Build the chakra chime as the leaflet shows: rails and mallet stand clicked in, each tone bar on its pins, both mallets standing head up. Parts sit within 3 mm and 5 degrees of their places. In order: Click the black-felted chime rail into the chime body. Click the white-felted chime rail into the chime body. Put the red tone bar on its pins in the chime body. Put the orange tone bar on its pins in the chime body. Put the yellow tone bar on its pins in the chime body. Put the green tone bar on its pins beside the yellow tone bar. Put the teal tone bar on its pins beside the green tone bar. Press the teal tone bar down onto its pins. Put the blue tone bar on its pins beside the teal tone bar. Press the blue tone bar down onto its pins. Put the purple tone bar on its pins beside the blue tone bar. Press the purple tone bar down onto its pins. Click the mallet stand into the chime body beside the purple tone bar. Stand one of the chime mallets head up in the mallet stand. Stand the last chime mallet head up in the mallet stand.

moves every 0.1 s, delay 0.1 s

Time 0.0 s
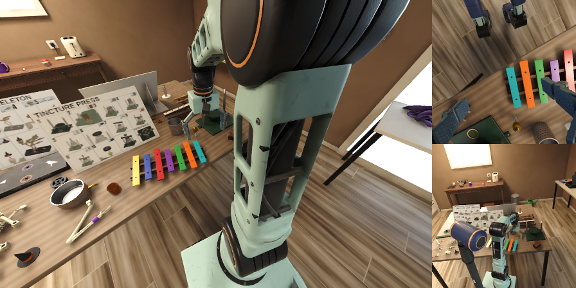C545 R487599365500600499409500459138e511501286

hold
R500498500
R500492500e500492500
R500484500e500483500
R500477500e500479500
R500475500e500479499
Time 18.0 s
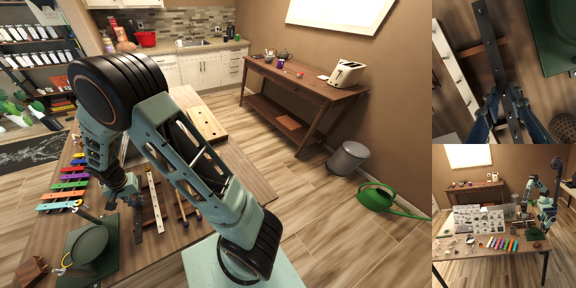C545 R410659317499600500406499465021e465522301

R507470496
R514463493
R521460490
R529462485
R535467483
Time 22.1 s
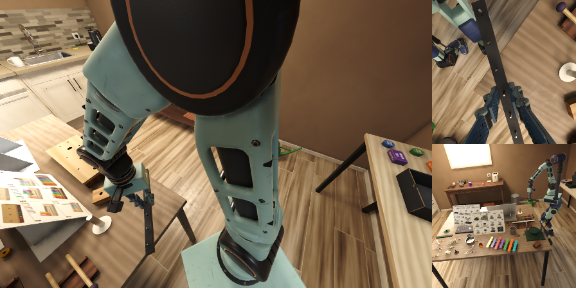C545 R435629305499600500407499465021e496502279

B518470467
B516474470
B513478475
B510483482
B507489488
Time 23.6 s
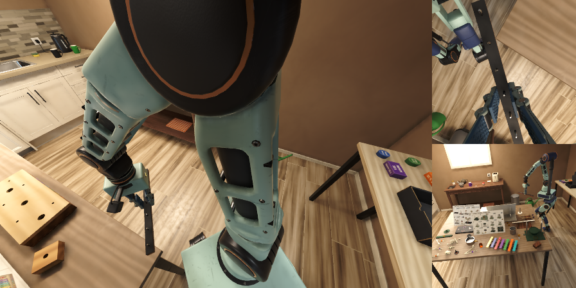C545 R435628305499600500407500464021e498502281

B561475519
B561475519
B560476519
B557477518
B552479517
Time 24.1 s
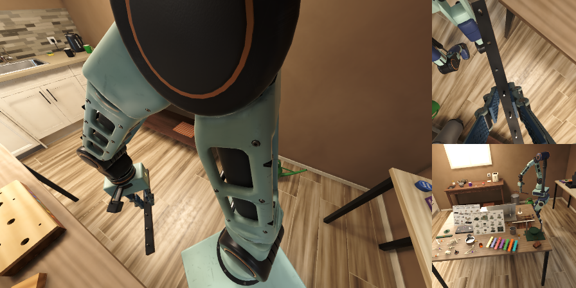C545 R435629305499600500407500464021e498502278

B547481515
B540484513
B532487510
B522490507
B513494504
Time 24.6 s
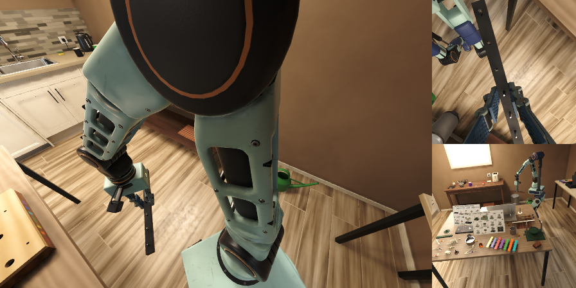C545 R435629305500600500407500465021e498502279

B506499503
B507503507
B516507517
B528510529
B538514540
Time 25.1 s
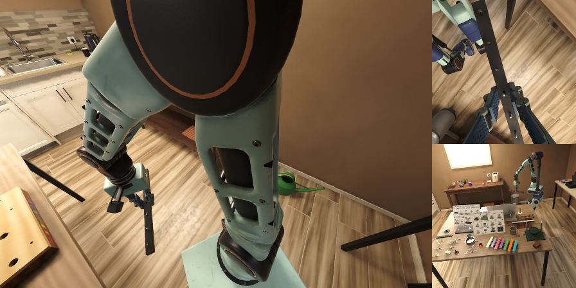C545 R434628305499600501407499464021e498501281

B546518548
B552521554
B557523560
B559524563
B560525564
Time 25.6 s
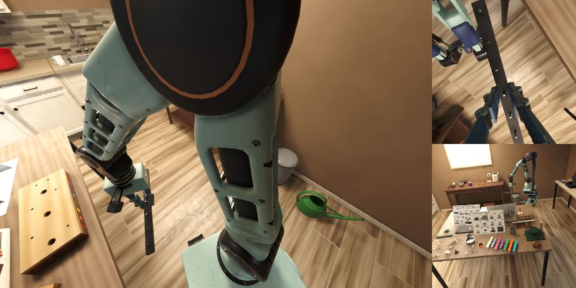C545 R435629305500600500407500464021e498502281

B559525563
B556523560
B552521556
B546518549
B538515540
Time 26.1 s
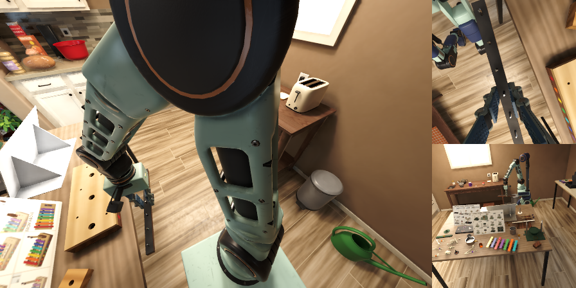C545 R435629305500600500407500464021e500502279

B529511530
B519507520
B508503510
R501499499500500501500
hold
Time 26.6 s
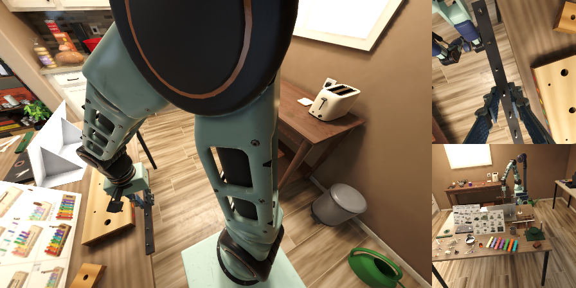C545 R435629305499600500407499464021e498501281

hold
hold
hold
R494500501
R487501503
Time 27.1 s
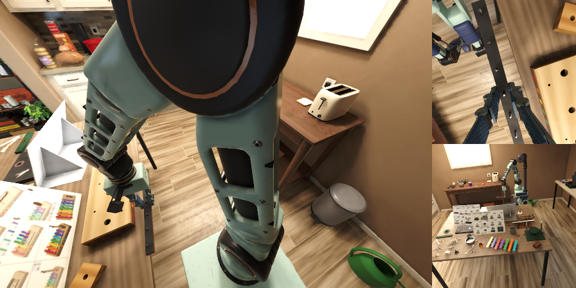C545 R433628305499600500406499465021e497502281

R477502506500499500500
R468503508
R459504510500499501500
R454505511500499501500
R452505511
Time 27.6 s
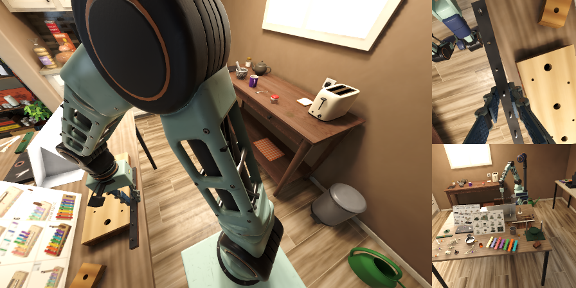C545 R415630310499600500407499463021e483508290

R452506512
R452506512500499501500
R452507512
R452508512
R452509512
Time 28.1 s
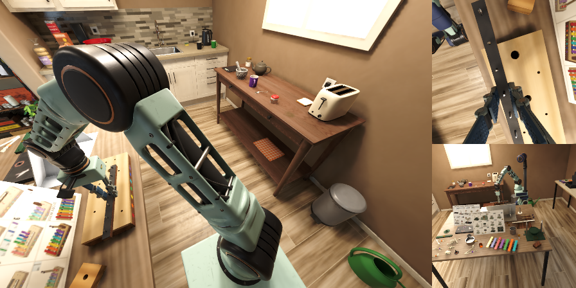C545 R391634316500600499408499462021e467518296

R453512511501499501500
R456515511
R462517509
R469516508
R479513505
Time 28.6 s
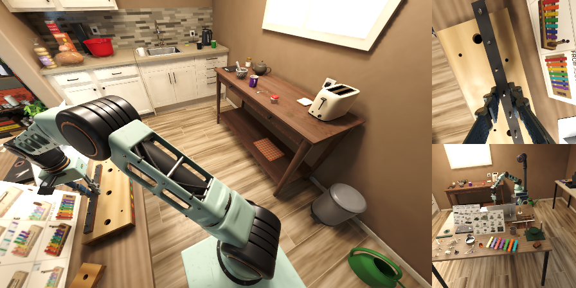C545 R368642322500600500408500461021e449538301

R487510503
R494505502
R499501500500500501500
R500499500
hold
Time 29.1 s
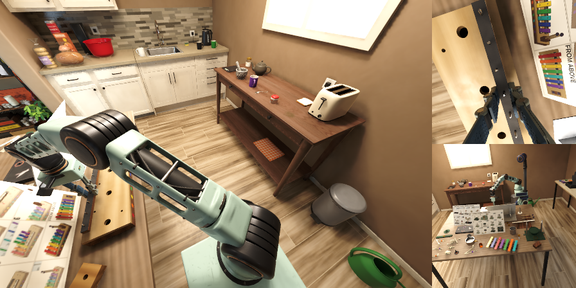C545 R362645323498600500408499461021e444546301

hold
R501504501
R501507502499501499500
R500507502
R500505501500501500500
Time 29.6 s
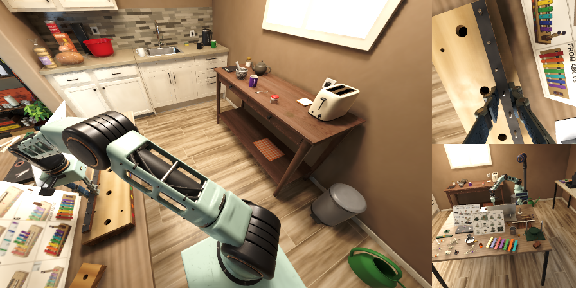C545 R363647323499600499408499462021e443547302

hold
hold
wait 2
R499500500
R499501500
R499503500
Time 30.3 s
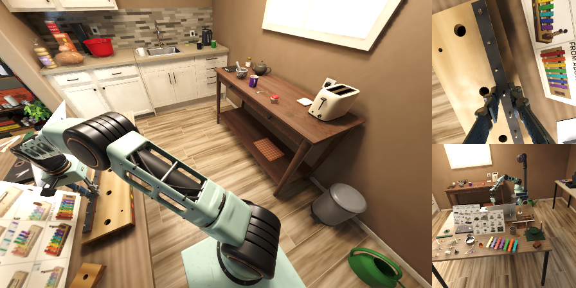C545 R362648324499600500407499463021e443548302

R500505500
R500506500
R500508500
R499512500
R499518500500500499500
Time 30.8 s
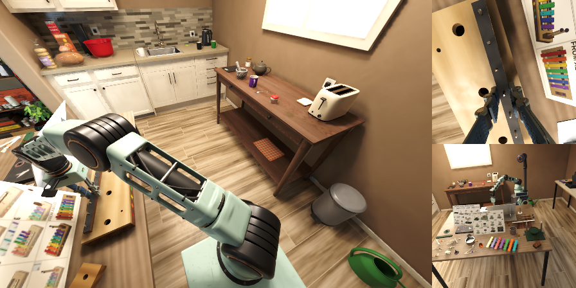C545 R362649324499600500407499463021e442549302

R499520500
R499518500
R499519500
hold
hold
R499513500
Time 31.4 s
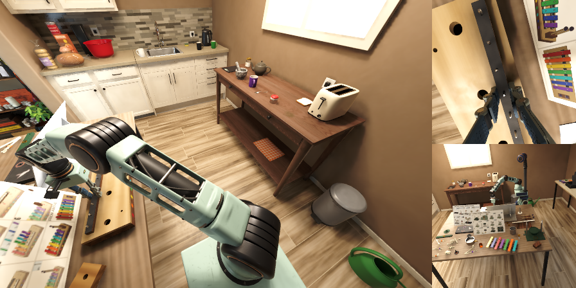C545 R361652324499600500407499463021e440551303

R499507500
R499501500
R499497500
hold
hold
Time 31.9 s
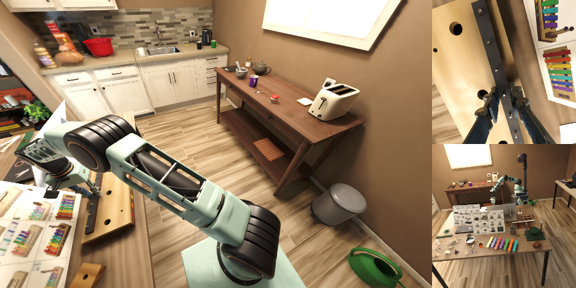C545 R363652323500600500407499463021e442549302

R499497500500500500525
hold
hold
hold
hold
hold
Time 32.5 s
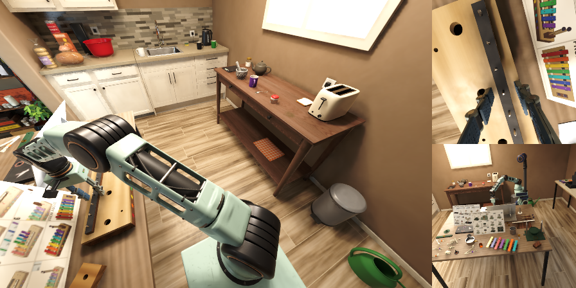C545 R362651324499600500407499463046e442549302

R500498500
R500494500
R503488499
R509483498500499500500
R516478498
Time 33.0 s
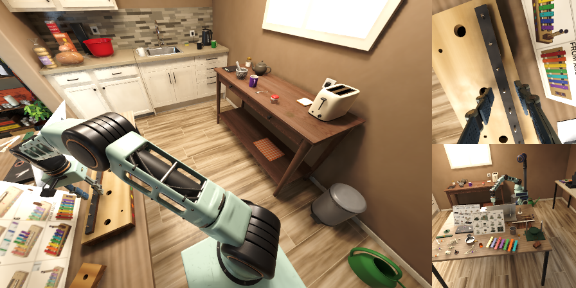C545 R364646323499600500407499462046e444545302

R525476497500499500500
R533478496500498499500
R539483495500497499500
R539488495
R536490496500499499500
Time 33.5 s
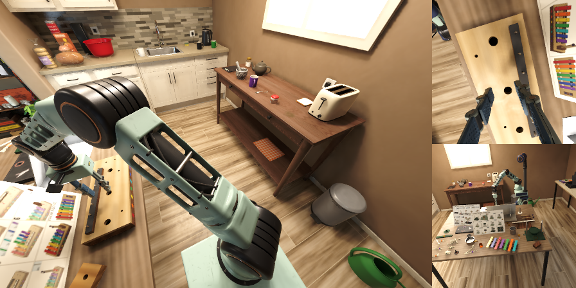C545 R380636321499600500409499459046e455530300

R528493497500498499500
R519496498
R511498498
R504499499
hold
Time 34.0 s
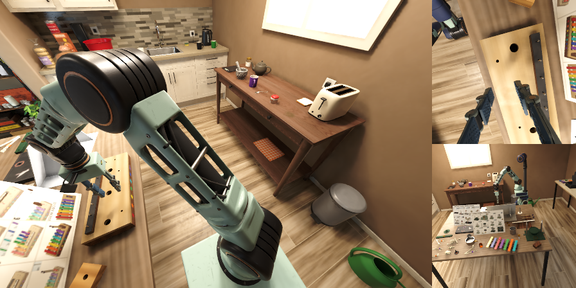C545 R391633319499600500409499457046e465520298

hold
B496499498
B487496491
B474492481
B462489473
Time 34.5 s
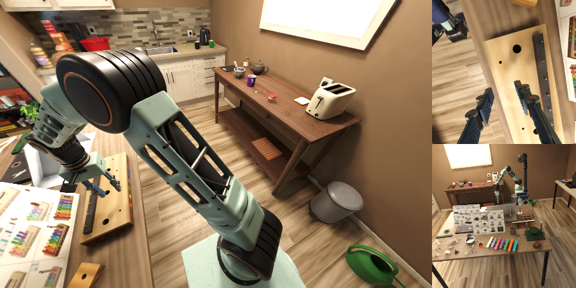C545 R391634319500600500409500458046e466520298

R501500499500500500500 B452486466
R501500499 B446484462
B442484459
B442484459
B446485461
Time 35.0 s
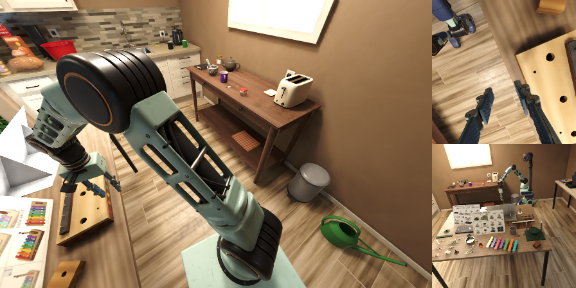C545 R391633319500600500409500458046e462520300

B452486466
B463489473
B475493482
B488497491
B494501496
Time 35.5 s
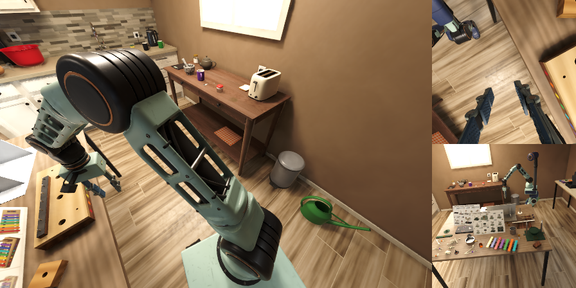C545 R391633319500600500409500458046e465520298

B489505496
B477509491
B465513486
B455517482
B448519480
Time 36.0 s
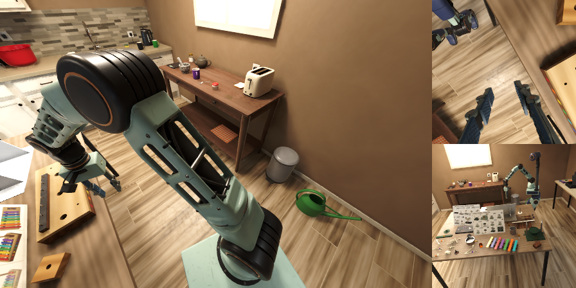C545 R391634319500600500409500458046e465520300

B443521478
B441522477
B441523476
B444521477
B449519479
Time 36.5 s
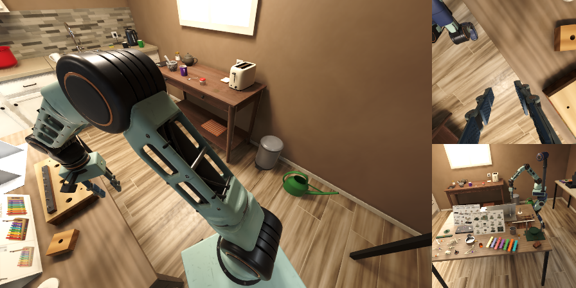C545 R391633320500600500409500458046e465520301

B454517482
B463515485
B473511489
B484506494
B493502498
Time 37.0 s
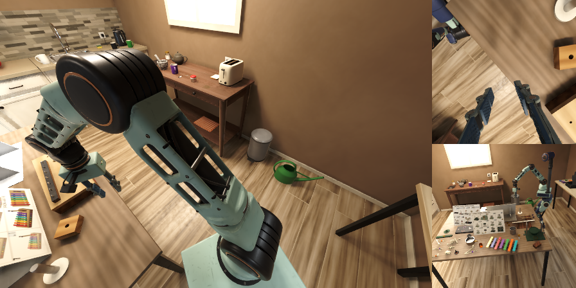C545 R391633320500600500409500458046e465520299

B495504502
B490511507
B481519511
B474525513
B469529515
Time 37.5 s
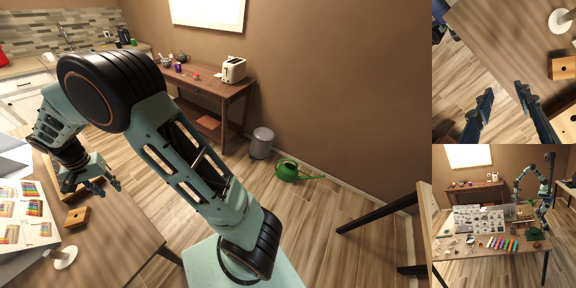C545 R391634319500600500409500458046e466520300

B467531517
B466532518
B467532517
B470529516
B474525514
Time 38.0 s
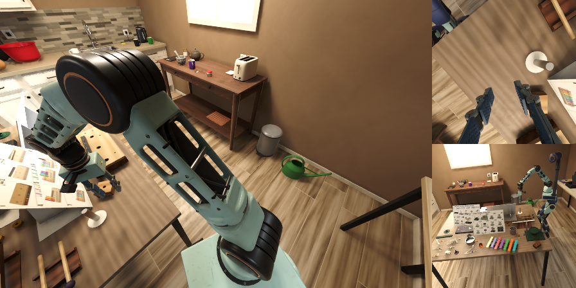C545 R391634319500600500409500458046e465520298

B480519510
B487512507
B494506504
R500500501 B500504504
B503507510
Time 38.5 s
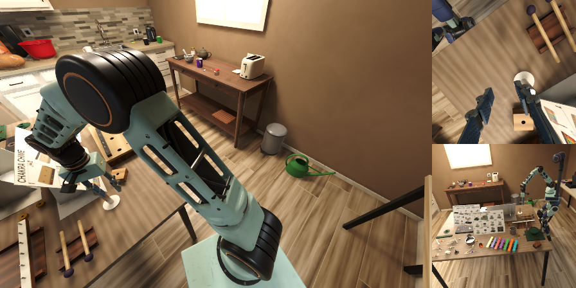C545 R391633320500600500409500458046e465520298

B504514519
B504521527
B505527534
B506531539
B506533542
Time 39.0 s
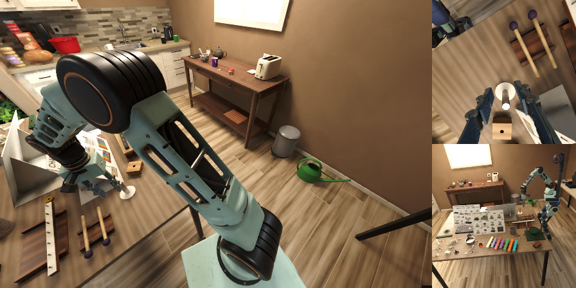C545 R391633319500600500409500458046e467520299

B506534544
B506534543
B506532540
B505528536
B504523530
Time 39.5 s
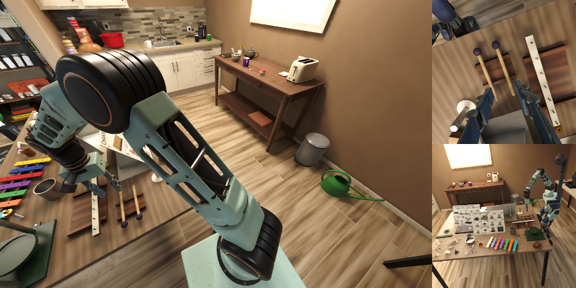C545 R391634319500600500409500458046e465520298

B504517523
B503511515
B501505507
hold
hold
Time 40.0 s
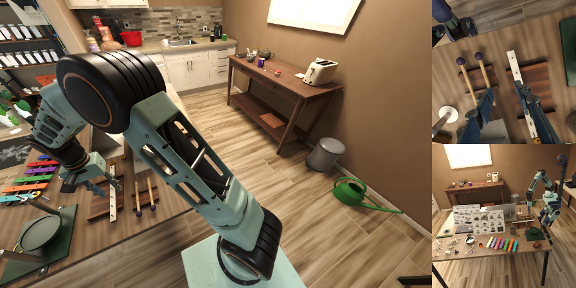C545 R391634320500600500409500458046e465520298

hold
hold
R496501503
R492501507
R486503512500499500500
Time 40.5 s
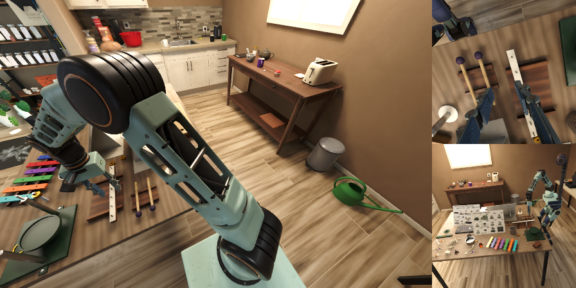C545 R390634321500600500409500458046e464522299

R480504516500498500500
R474507519500498500500
R472510521500498500500
R475511519500497500500
R479511516
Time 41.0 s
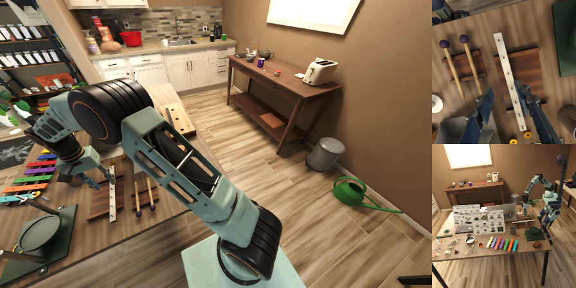C545 R377638331501600499411501454046e453535305

R485509511501499501500
R491507507
R496503503
R499501501
hold
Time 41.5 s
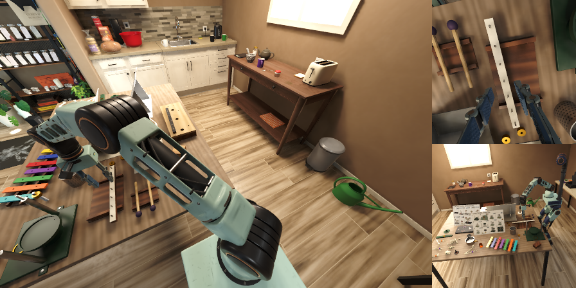C545 R372641334500600500412500453046e450541307

hold
R500504500
R500510500
R500518500
R499524500500501500500
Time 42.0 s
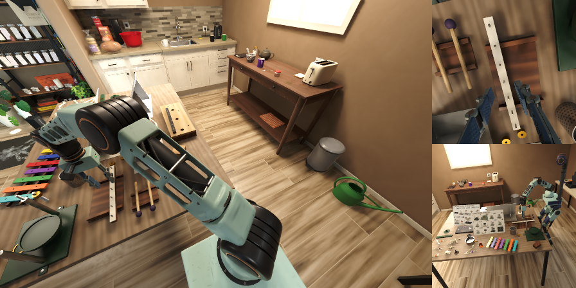C545 R372645335500600500412500453046e449542307

R499528500
R499528500500501501500
R500523500
R500517500
R500511500
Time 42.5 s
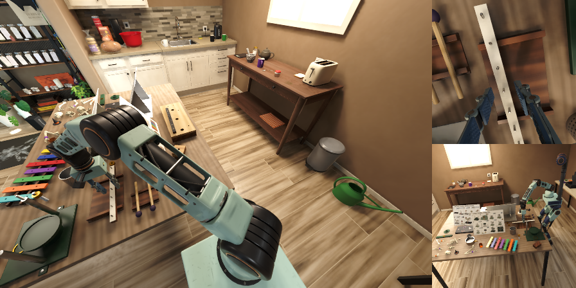C545 R372658335500600500411500454046e446547308

R500506500
hold
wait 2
R500500500500500500460
R500500500500500500460
R500500500500500500460
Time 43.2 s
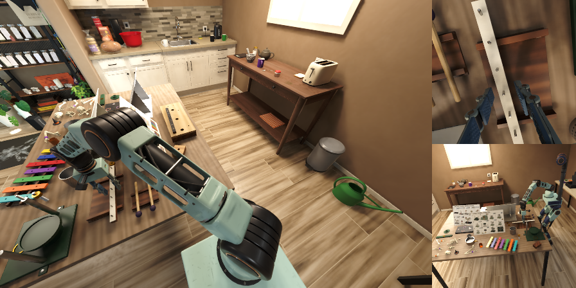C545 R372660335500600500411500454043e445549309

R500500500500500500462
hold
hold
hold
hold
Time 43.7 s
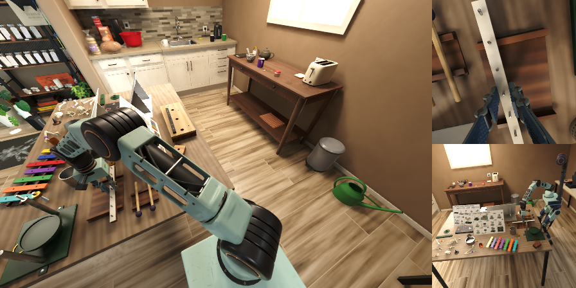C545 R372660335500600500411500454021e445549309

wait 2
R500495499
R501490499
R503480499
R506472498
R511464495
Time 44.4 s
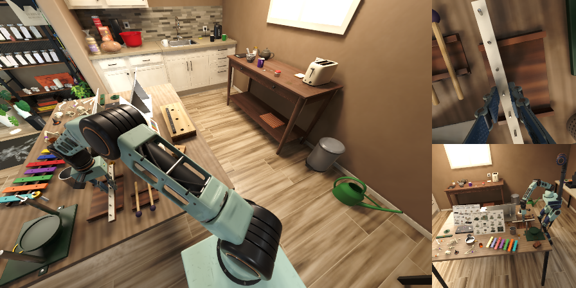C545 R372656334499600500411500454021e447546308

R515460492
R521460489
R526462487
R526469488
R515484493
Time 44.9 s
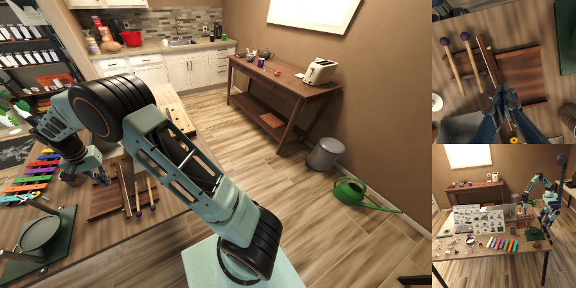C545 R382635329499600501411499454000e459528303

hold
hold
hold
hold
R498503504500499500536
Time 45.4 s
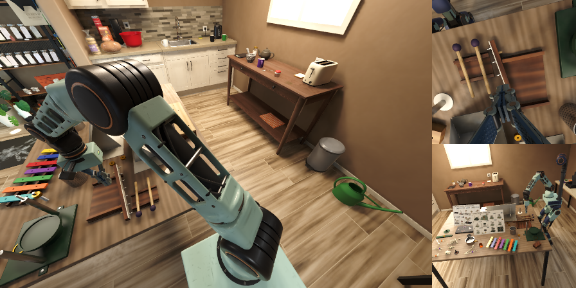C545 R386631328500600500411500454000e462524301

R494506509
R490512516500498500500
R487517521500496500500
R486520523500496500500
R487520521500497500500
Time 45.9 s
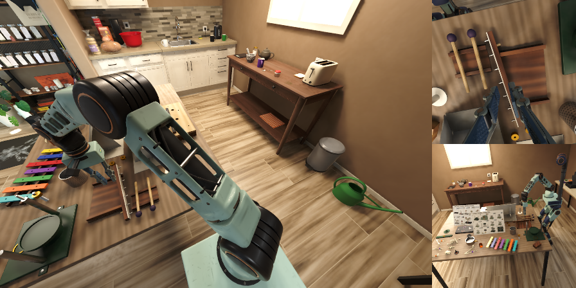C545 R381637335500600500413500450035e456534307

R491517515501497500500
R495512509
R497505503500499501500
R499501501
hold
